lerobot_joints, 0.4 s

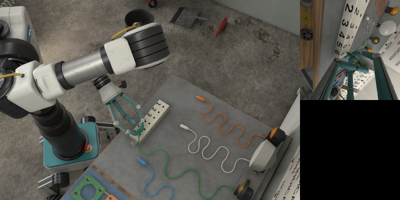R joints 114 4 -134 132 -99 105 9, 370 -237 51, 42 -74 -52, 20 -48 85, 40, tips 0 53 154, 11 7 197, -10 8 196. Torso joints 265. Base. Camera 368 -678 935, 7 54 -84, 98 -20 -5
{"j1.pos": 114.4, "j2.pos": 4.0, "j3.pos": -133.8, "j4.pos": 131.6, "j5.pos": -99.4, "j6.pos": 105.5, "j7.pos": 9.0, "grip.pos": 23, "thumb_x.pos": 0.0, "thumb_y.pos": 53.2, "thumb_z.pos": 154.0, "index_x.pos": 10.9, "index_y.pos": 6.8, "index_z.pos": 196.6, "middle_x.pos": -9.6, "middle_y.pos": 7.9, "middle_z.pos": 196.4, "t1.pos": 264.5, "forward.pos": 0.0, "left.pos": 0.0, "turn_left.pos": 0.0}

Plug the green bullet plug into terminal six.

{"j1.pos": 113.8, "j2.pos": 3.9, "j3.pos": -134.2, "j4.pos": 131.3, "j5.pos": -99.9, "j6.pos": 105.2, "j7.pos": 9.2, "grip.pos": 15, "thumb_x.pos": 0.0, "thumb_y.pos": 53.2, "thumb_z.pos": 154.6, "index_x.pos": -0.9, "index_y.pos": 3.2, "index_z.pos": 192.6, "middle_x.pos": 1.9, "middle_y.pos": 3.5, "middle_z.pos": 192.4, "t1.pos": 264.3, "forward.pos": -0.1, "left.pos": -0.2, "turn_left.pos": 0.0}
